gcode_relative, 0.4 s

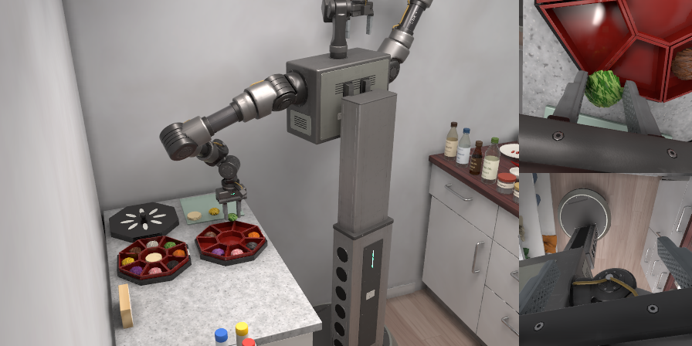R 230 -275 1538, 0 0 -100, 0 -100 0, 110. L 206 390 925, 0 0 -100, 23 97 0, 40. Base. Camera -1351 1306 1936, 75 -51 -42, -57 -82 -3

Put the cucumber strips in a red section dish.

T2 G91 G1 X-45.0 Y-10.2 Z-0.9 A0.0 B0.0 C0.0 S38.0
